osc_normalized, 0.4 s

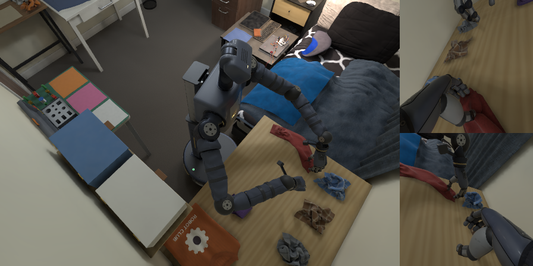R 566 -152 113, 0 0 -100, 75 66 0, 45, tips 15 17 125, 21 77 126, 4 77 125, -13 78 122, -28 79 109. L 651 60 16, -4 5 -100, -50 86 7, 39, tips 15 -20 125, 21 -74 126, 4 -74 125, -13 -75 121, -28 -77 109. Base. Camera 280 -610 1310, -24 37 -90, 87 49 -3

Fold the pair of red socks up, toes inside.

[-0.001, -0.015, -0.003, 0.000, 0.000, 0.000, 0.05, 0.000, 0.000, 0.000, 0.000, 0.000, 0.000, 0.000, 0.000, 0.000, 0.000, 0.000, 0.000, 0.000, 0.000, 0.000, 0.019, -0.021, -0.121, 0.000, 0.000, 0.000, 0.18, 0.000, 0.000, 0.000, 0.000, 0.000, 0.000, 0.000, 0.000, 0.000, 0.000, 0.000, 0.000, 0.000, 0.000, 0.000, 0.000, 0.000, 0.000]
